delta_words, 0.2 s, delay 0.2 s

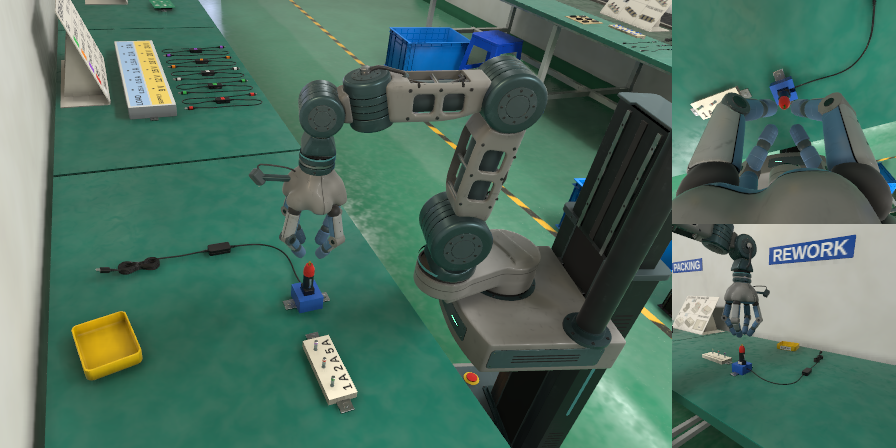R 8 594 761, 0 100 0, 67 0 74, 32, tips 0 -26 157, 26 0 157, 0 26 157, -26 0 157. Base. Camera 1543, 5 58 81, 100 -9 0

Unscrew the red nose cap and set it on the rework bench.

R down 9 cw 4 open 1t500501500i500500501m500500501r500500501 B500500500
